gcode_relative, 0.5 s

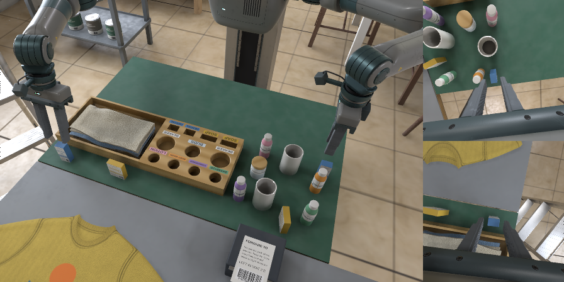R 825 -312 869, 21 2 -98, 8 -100 -1, 48. L 583 424 908, 0 -1 -100, -100 -3 0, 34. Camera 1239 329 1579, -61 -24 -76, -38 92 2

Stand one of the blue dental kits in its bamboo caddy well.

T1 G91 G1 X0.1 Y0.0 Z-34.8 A0.0 B0.3 C0.1 S47.7
T2 G91 G1 X0.3 Y5.4 Z-25.5
